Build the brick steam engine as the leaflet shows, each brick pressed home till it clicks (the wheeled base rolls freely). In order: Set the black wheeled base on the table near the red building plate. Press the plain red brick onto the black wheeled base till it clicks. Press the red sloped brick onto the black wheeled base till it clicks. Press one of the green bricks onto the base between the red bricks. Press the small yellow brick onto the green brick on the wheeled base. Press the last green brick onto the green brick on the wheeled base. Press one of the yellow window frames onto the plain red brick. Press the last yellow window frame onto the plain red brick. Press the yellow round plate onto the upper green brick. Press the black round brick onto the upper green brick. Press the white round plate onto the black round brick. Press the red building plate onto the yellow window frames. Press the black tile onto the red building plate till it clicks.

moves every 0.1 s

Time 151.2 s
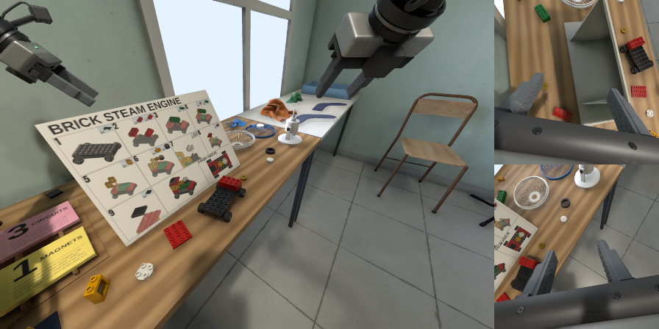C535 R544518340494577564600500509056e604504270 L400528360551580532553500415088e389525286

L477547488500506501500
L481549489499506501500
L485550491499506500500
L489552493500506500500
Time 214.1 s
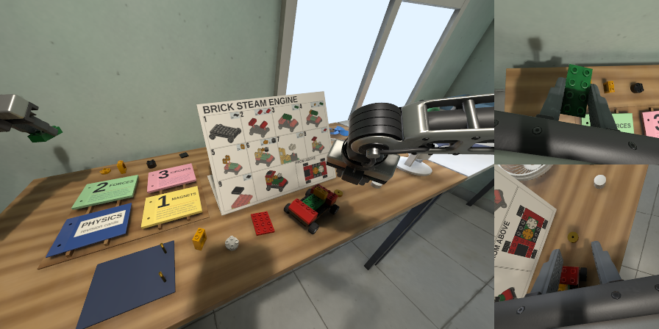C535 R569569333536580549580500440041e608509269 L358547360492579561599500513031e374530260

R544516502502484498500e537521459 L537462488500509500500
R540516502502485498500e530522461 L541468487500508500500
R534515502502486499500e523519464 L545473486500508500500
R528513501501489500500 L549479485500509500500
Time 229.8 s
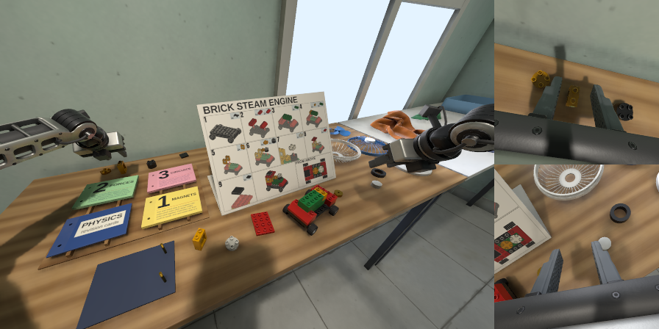C535 R595568349499577564600500503041e624519247 L382579378474576560591500541041e380534274

L502515499
L501519499
L500518499
L500515500
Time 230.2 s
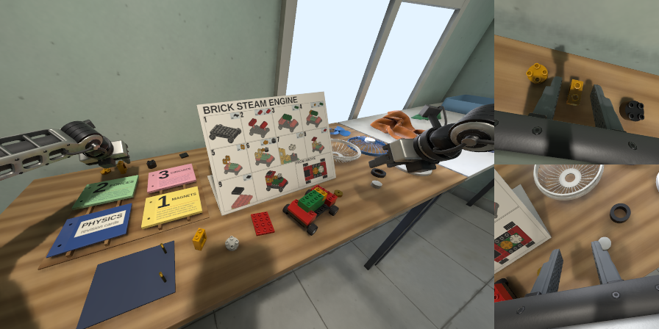C535 R595568349499577564600500503041e624519247 L382587377473576560591500541041e380536275

L500511500
L500506500
hold
hold
L501500500500500500466
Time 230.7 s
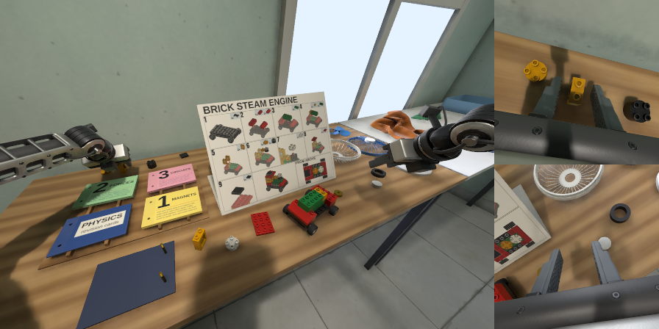C535 R595568349499577564600500503041e624520247 L382589377473576560591500541041e381537275

hold
L500500500
hold
L500498500
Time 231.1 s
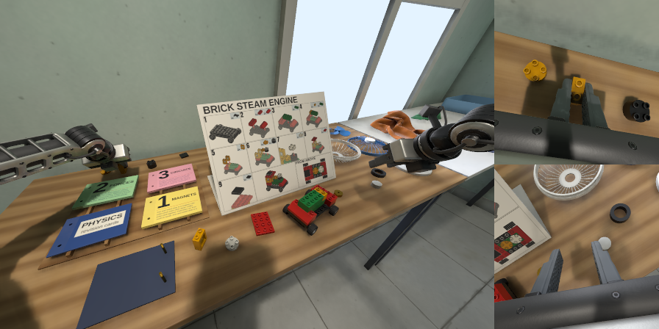C535 R595568349499577564600500503041e624519247 L383589377474576560591500541015e381537275

L500490500
L501480499500502500500
L504470497500504500500
L507464495500507500500
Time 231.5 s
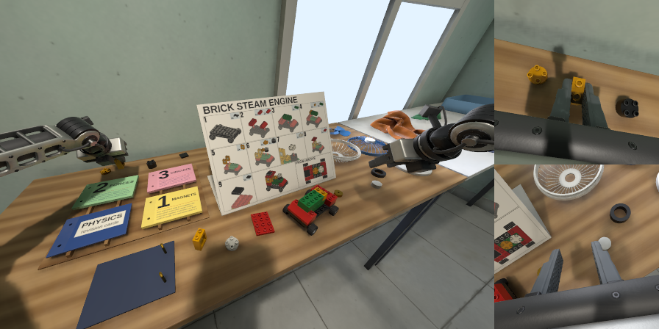C535 R595568349499577564600500503041e624519247 L383581377475576560593500538015e380535273

L514459490500509500500
L520457484500509500500
L529461479500510500500
L535467475500510500500
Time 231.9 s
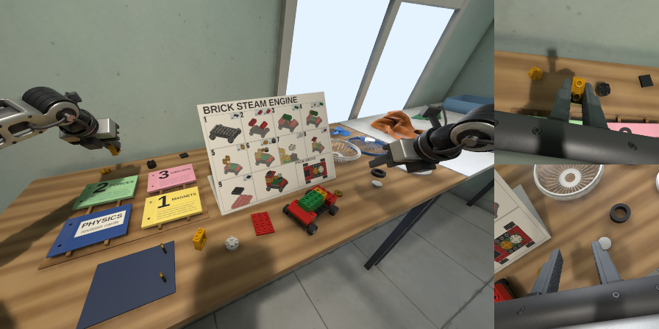C535 R595568349499577564600500503041e624519247 L392564370484575564597500525015e377532268

L539473473500510500500
L542477473500511500500
L545482473499511500500e498495494
L547486474499510499500e500494499
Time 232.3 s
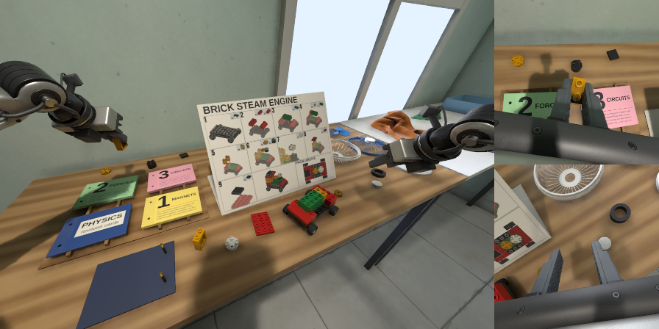C535 R595568349499577564600500503041e624519247 L410553358494575566600501509015e375530264

L549489475499510499500e501494502
L550492476500510500500
L551494477500510500500
L552495478500511500500
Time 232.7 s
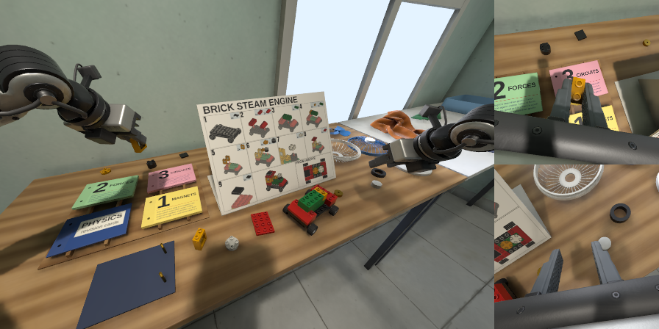C535 R595568349499577564600500503041e624519247 L431549348503575566600500494015e376528267

L552496479499511500500
L552498480499510499500
L553500482500510499500e516489524
L554501483500511500500
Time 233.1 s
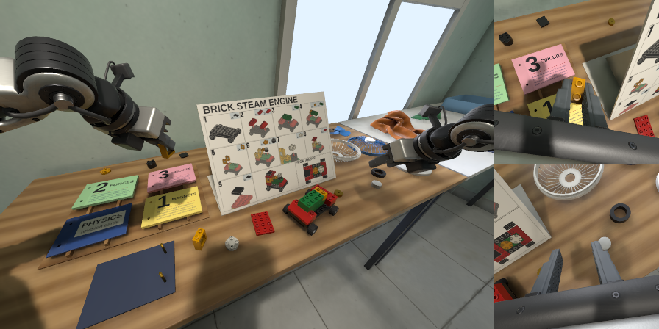C535 R595568349499577564600500503041e624519247 L454548339514576564598500479015e382524276

L554501485500511500500
L554502486500510500500
L554503487500510500500
L555504489500511499500e536490529
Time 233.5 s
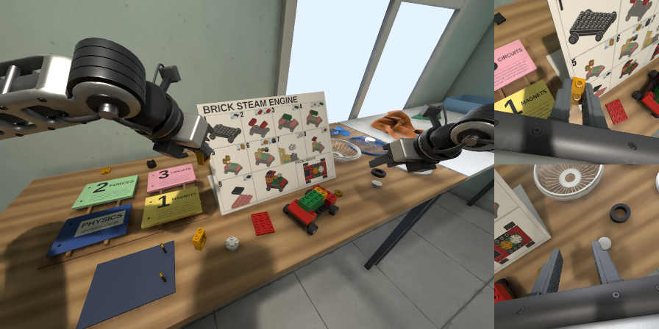C535 R595568349499577564600500503041e624519247 L478549332523576561593501464015e394520290

L555504491500511499500
L555505492500510500500
L555506493500510500500
L555507494500511499500
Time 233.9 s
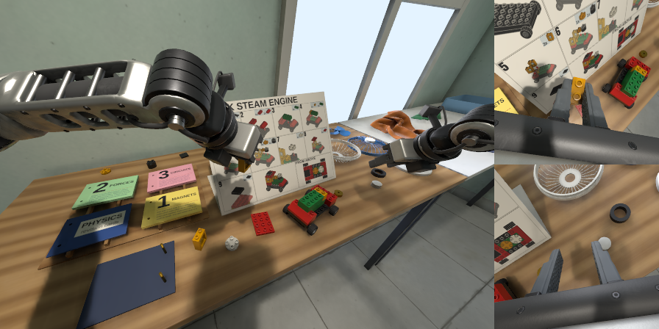C535 R595568349499577564600500503041e624519247 L502551329532576557587501450015e412517301

L555508496500511499500e543500517
L555508498500510500500e544499514
L555509499500510500500e544502511
L554511500500511500500
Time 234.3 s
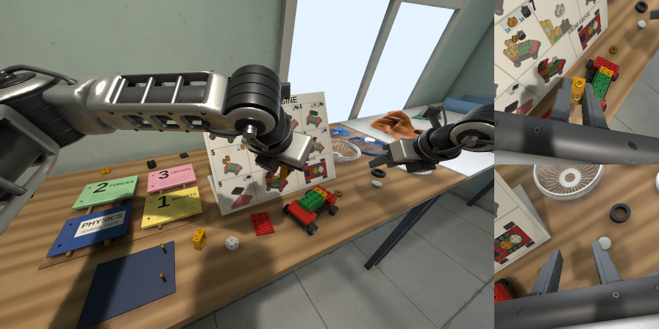C535 R595568349499577564600500503041e624519247 L526555328541576551578500437015e432518308

L553512503500511499500
L553513505500510499500
L551516506501510500500
L547519507501510500500
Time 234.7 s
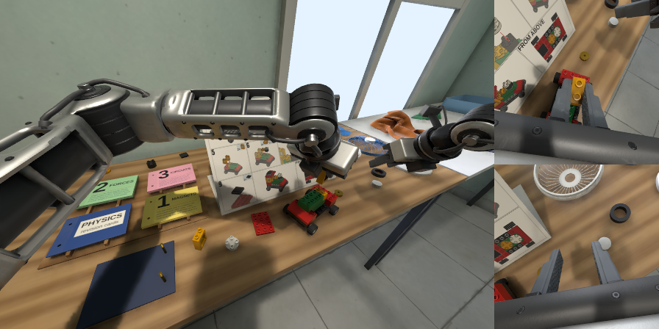C535 R595568349499577564600500503041e624519247 L549561329548576544567500426015e450522310

L534523507500508499500
L520526506500506499500
L508524504
L502519501
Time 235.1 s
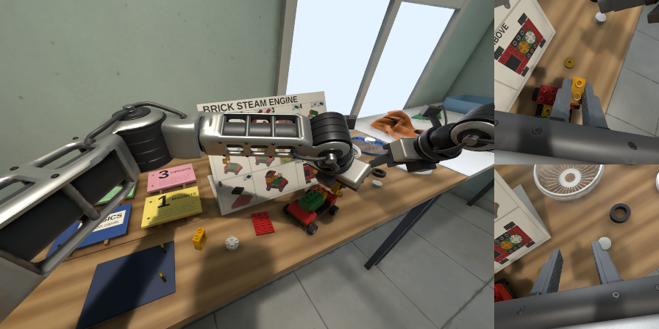C535 R595568349499577564600500503041e624519247 L559571331552576539560500420015e458529309

L500511500
hold
hold
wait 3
L499500500
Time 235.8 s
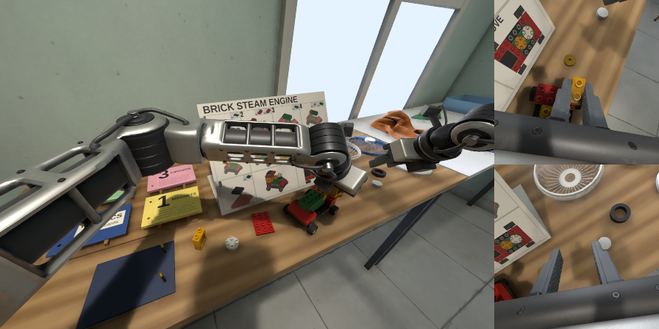C535 R595568349499577564600500503041e624519247 L559574331552576539560500420015e459531309

hold
L499500500
hold
hold
L497500498
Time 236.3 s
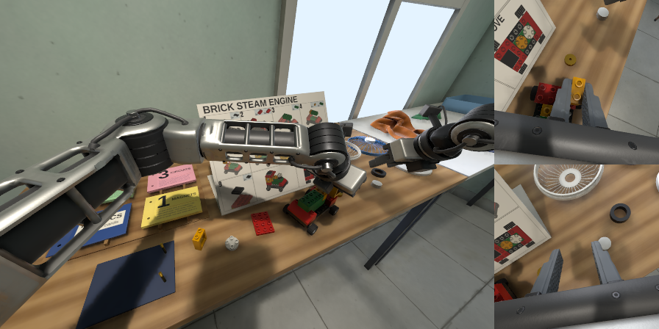C535 R595568349499577564600500503041e624519247 L559574331552576539560500420015e458531309

L495501497
hold
L499502499
L500503500
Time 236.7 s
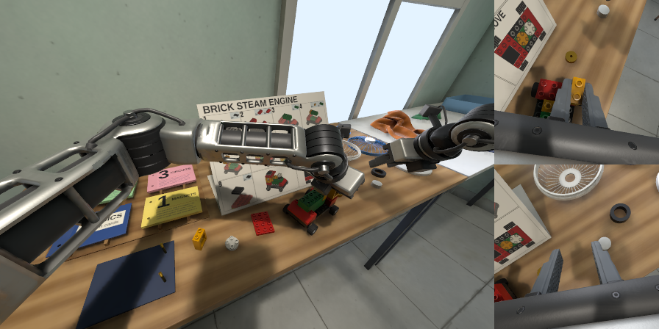C535 R595568349499577564600500503041e624519247 L558575330552576539560500420015e457531310

L500503500
L500503500
L500504500e499499500
L500507500e500500500
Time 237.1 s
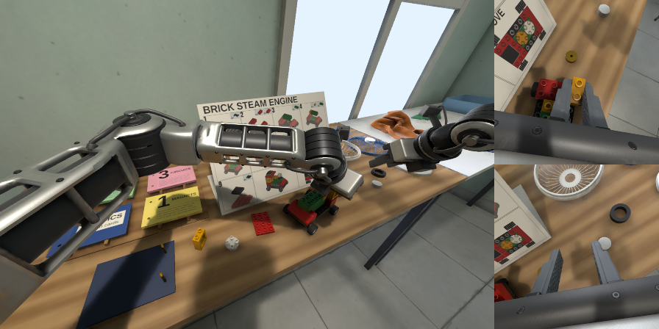C535 R595568349499577564600500503041e624520247 L558575330553575539560500420015e457531310

L500510500499500502500
L500511500
hold
L499508499499500501500
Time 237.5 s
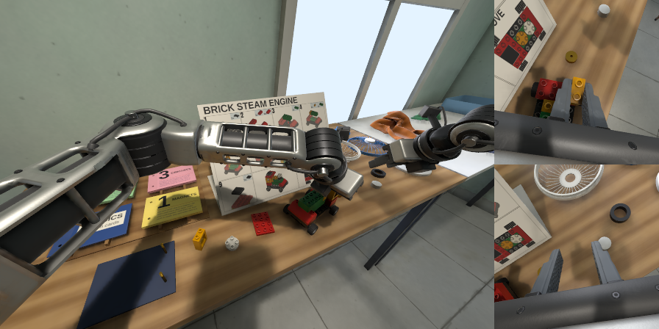C535 R595568349499577564600500503041e624520248 L558576331552576539560500420015e457531310

L499505499500500500500
L500504500
hold
hold
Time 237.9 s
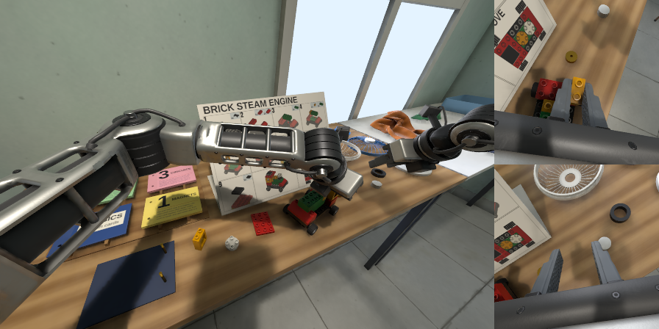C535 R595568349499577564600500503041e624520247 L558575330553575540560500420015e457531310

hold
hold
L500500500
L500496500
hold
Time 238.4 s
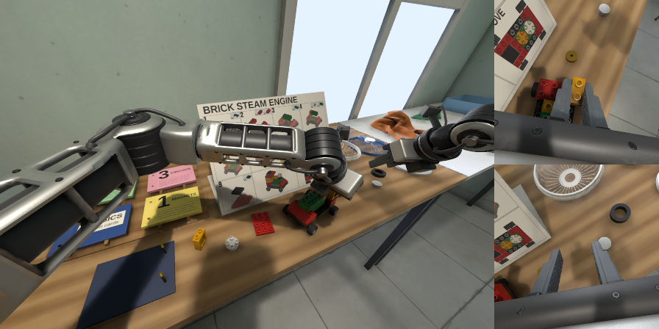C535 R595568349499577564600500503041e624519247 L558575330552576539560500420015e457531310

L500497500
hold
hold
hold
L500501499
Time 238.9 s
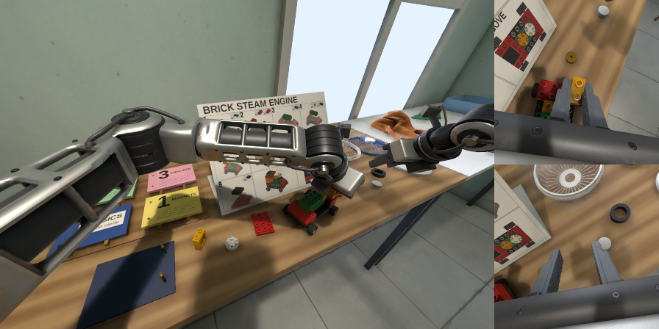C535 R595568349499577564600500503041e624519247 L558574330552576539560500420015e457530310

L500503499
L500504500
L500504500
L500505500
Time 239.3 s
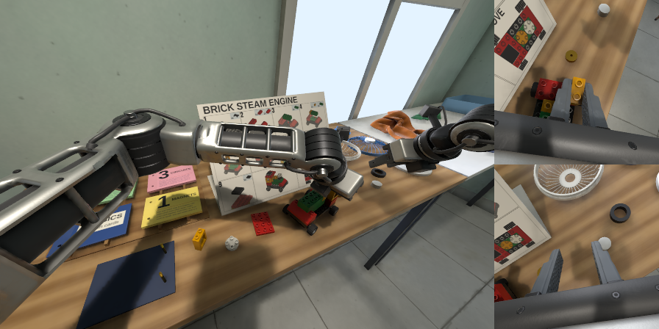C535 R595568349499577564600500503041e624519247 L558576330552575539560500420015e457531310

L500508500499500501500
L500511500498500502500
L500509500
hold
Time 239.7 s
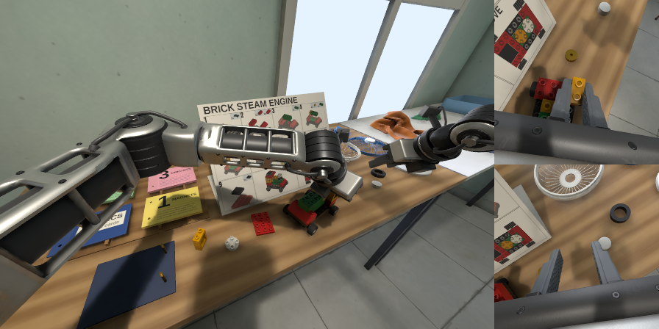C535 R595568349499577564600500503041e624520248 L558577330552576539560500420015e457532310

L499505500499500501500
L499501500500500500500
L499500500
hold
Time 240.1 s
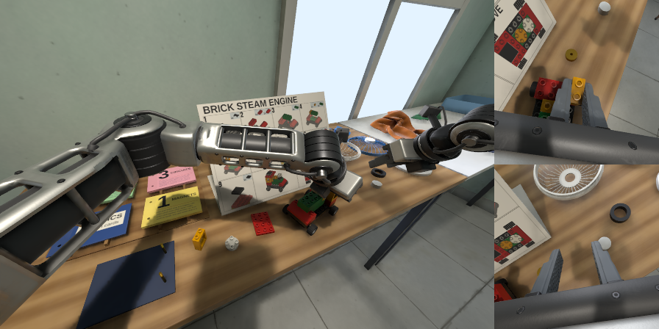C535 R595568349499577564600500503041e624520247 L558576330552576539560500420015e457532310

hold
hold
L500500500500500500510
hold
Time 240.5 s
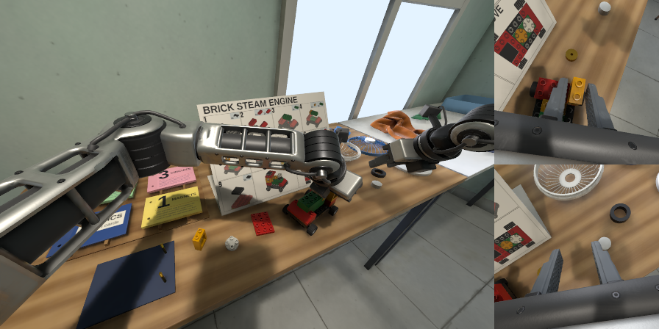C535 R595568349499577564600500503041e624519247 L558577330552576539560500420025e457532310

hold
hold
L500495500
L500486500
L498475500
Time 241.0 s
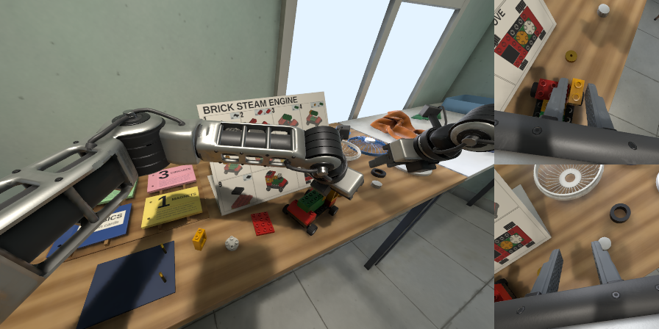C535 R595568349499577564600500503041e624519247 L558574330552576539560500420025e457530310

L495467500500499500500
R497496499500499500515 L486463501500497500531
R492489497500496500500 L472464502500495500500
R482486494500492500500 L459468502500494500500
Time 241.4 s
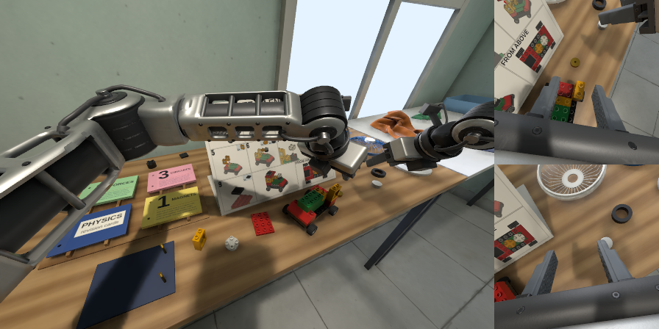C535 R594566348497577564600500505056e624519247 L551559330551576541563500422057e451523310

R471489491500490500500 L453473503500494500500e459481497
R461493488500488500500e498494501 L451478504500494500500e457485495
R452496484500485500500e498493502 L449480505500494501500
R448500483499484500500e497494506 L448482506500494501500
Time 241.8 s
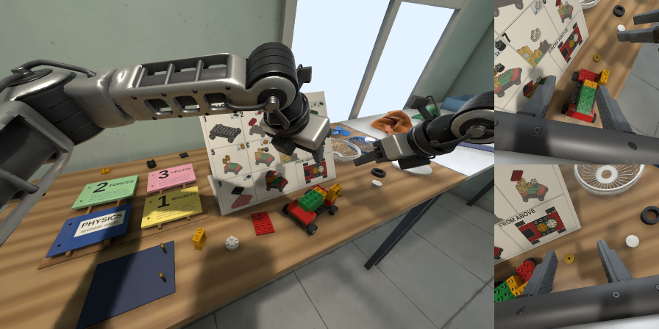C535 R578562343485577563597500523056e623517247 L530548332547575546570500429056e433516308

R447504482499484500500e495495510 L448484507500495500500
R447505482499484500500e494496513 L447487508499495500500
R447505482500483500500e492494515 L447487508499494500500
R447507482500483500500e490493518 L447487508500494501500
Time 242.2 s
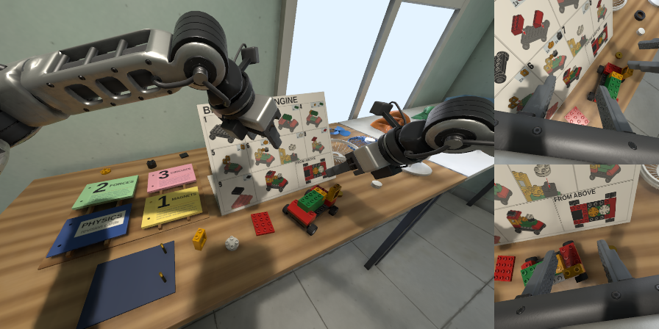C535 R554565335471577556589499546056e620515253 L507542335543575549576500435056e413516301

R447507481499484500500e487493521 L447489509500494501500
R447508481499484500500e485495524 L447490510500494500500
R448508481500484500500e482494525 L447491510500494500500
R448508481500484500500e480494526 L446492511500494500500
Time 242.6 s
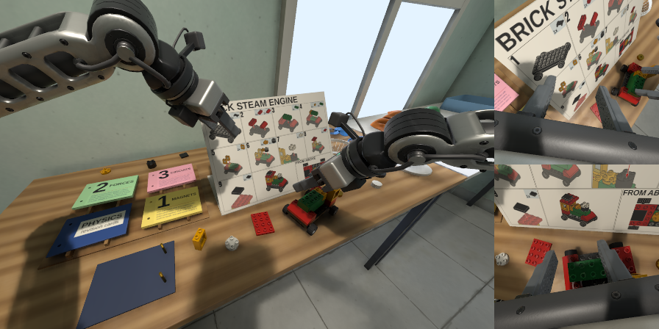C535 R531568327459578547575499566056e614512263 L484537339539575553581500442056e397518291

R448509481499484500500e477495528 L446493512500494500500
R448509482499484501500e474497529 L446493513500494500500
R449509481500484500500e471498529 L447494513500494501500
R449509481500483500500e468500528 L447496513500494501500
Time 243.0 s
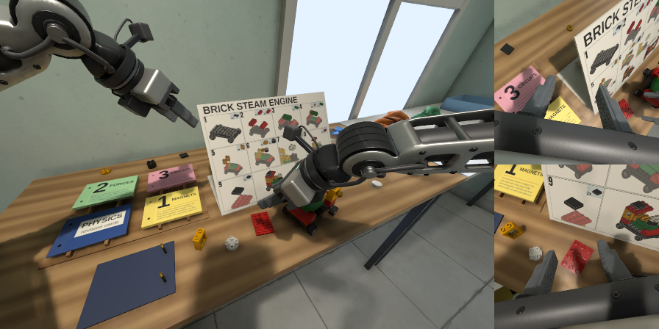C535 R509572319449578536557500582056e602510275 L460534345534575556586500449056e385522280

R448510481500483500500e465502528 L447497514500494500500
R449510481500484500500e464503526 L447498514500494500500
R450509481500484500500e462505524 L447500514500494500500
R454509482499485500500e464506520 L447502515500494500500
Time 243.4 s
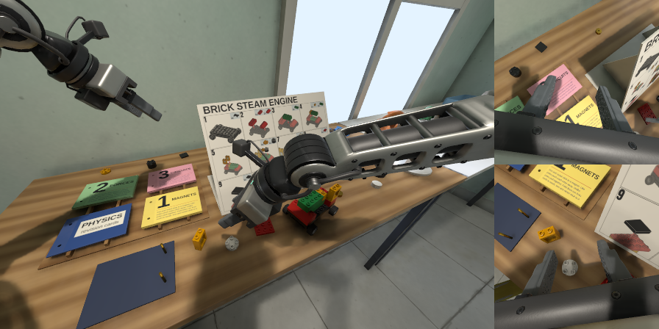C535 R486576311442579522535500594056e586511287 L437533351529575559590500457056e379525270

R460507485500487500500 L447503516500494500500
R468506488500490500500 L447505517500494500500
R476505490500492500500 L448506517500494501500
R484503494500495501500 L449509517500494501500
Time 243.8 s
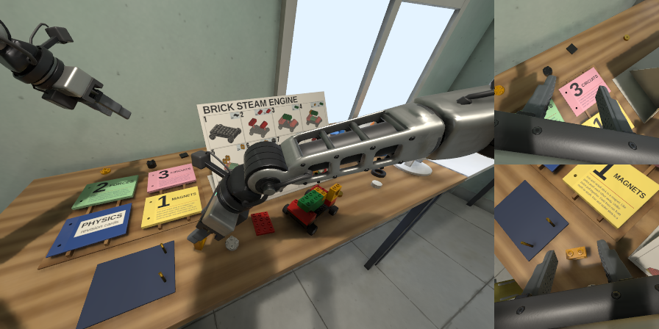C535 R472579305440579512519500598056e574514293 L414535358523576561593500464056e376527266

R493501498500498501500 L450512518500494500500
L450516518500494500500
L452520518500494500500
L454524517500494500500
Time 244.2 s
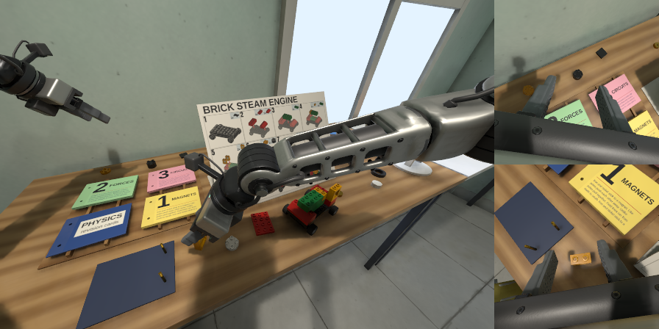C535 R470579304439579511517500599056e572515293 L392542366518576563596499473056e376529265

L457529517500494501500
L461534516501493501500
L465539515501494500500
L471543513500494500500
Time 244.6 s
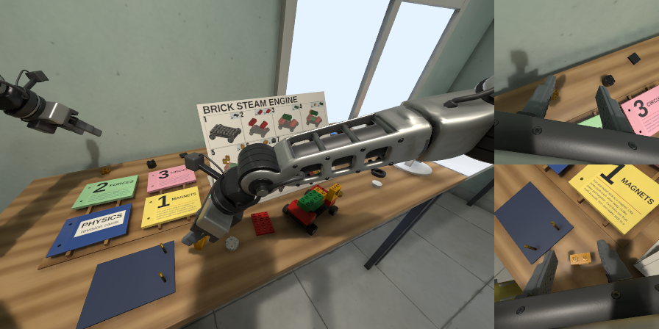C535 R470579304439579511517500598056e572515293 L375556372513575564598500481056e377532267

L478547511500494500500e501507505
L484547508500494501500e501507503
L489543505500495501500
L494537503500496500500
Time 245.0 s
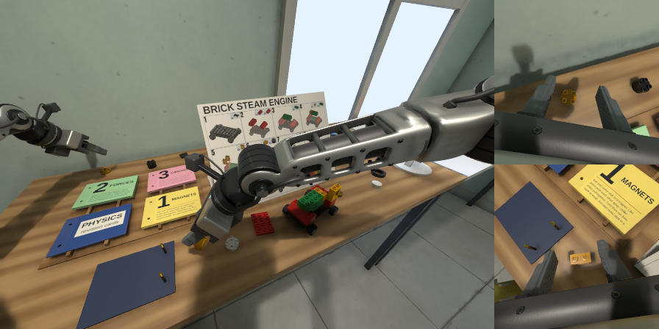C535 R470579304439579511517500598056e572515293 L367576376507576565599500489056e378536270

L497531501501496500500
L498521500
L499509500500499500500
L500502500
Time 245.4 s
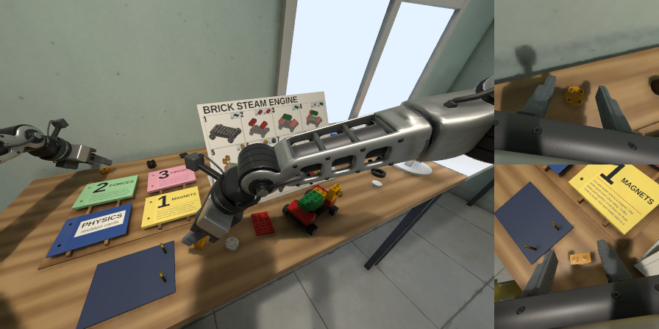C535 R470579304439579511517500598056e572515293 L366586377504575566600500493056e378538270

hold
hold
R501507500500503500500
R501515500500506500500
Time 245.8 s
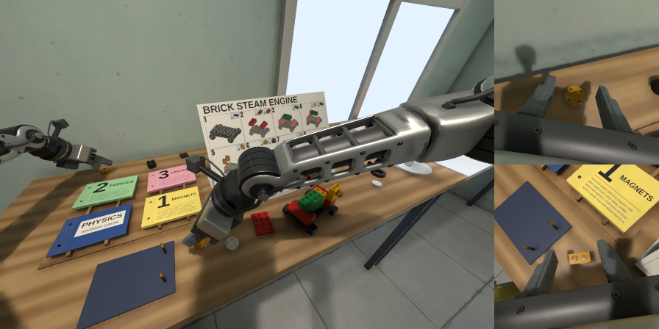C535 R470581305439579512520500598056e572515293 L366586376504575566600500493056e378538270

R500518500
R500518500
R501515501
R501511500
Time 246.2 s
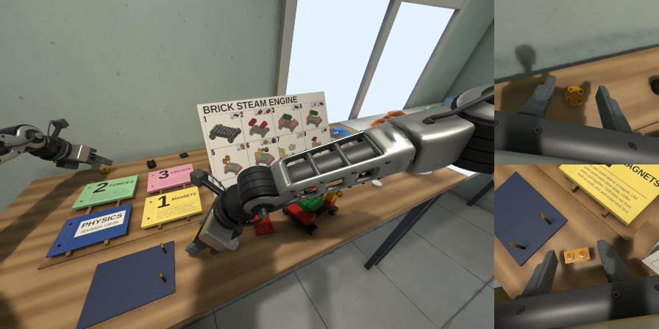C535 R470588305440579514522500597056e571518294 L366586376504575565600500493056e378538270

R500505500
Re497497500
hold
R500500500500501500464
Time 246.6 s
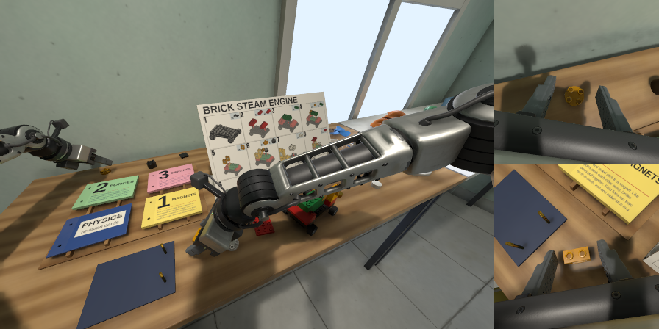C535 R470589305440579514523500597056e570518295 L366586376504575566600500493056e378538270

hold
hold
hold
R500498500
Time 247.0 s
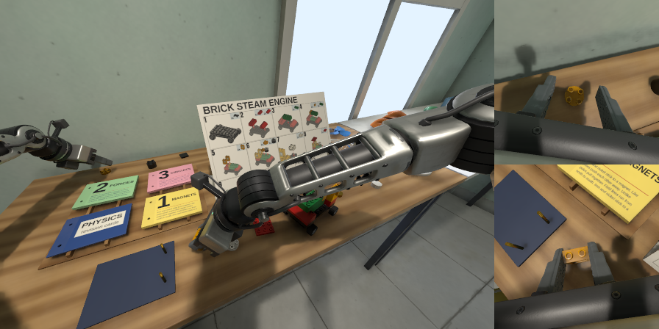C535 R470589305440579514523500597031e570518295 L366586376504575566600500493056e378538270

R500491500
R502483501500501500500
R510478505500504500500
R520476510500507500500
